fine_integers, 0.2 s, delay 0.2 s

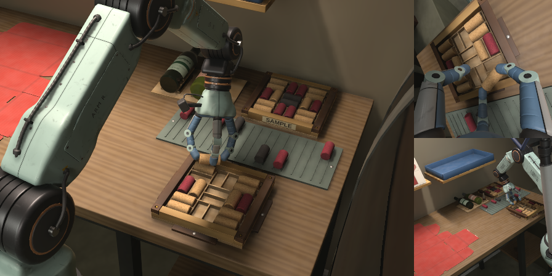R 425 -192 73, -48 -6 -88, 82 32 -47, 55, tips 0 -35 146, 31 17 147, -31 17 146. Base. Camera -543 -395 915, 76 17 -62, 24 -97 3
42526,-19188,7281,-15698,-22342,4662,5451,0,-3489,14638,3104,1723,14696,-3094,1716,14630,0,0,0

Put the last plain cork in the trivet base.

39736,-17847,7152,-18641,-20012,2540,3951,0,-3474,14623,2716,1633,14605,-2750,1653,14552,2,-16,1
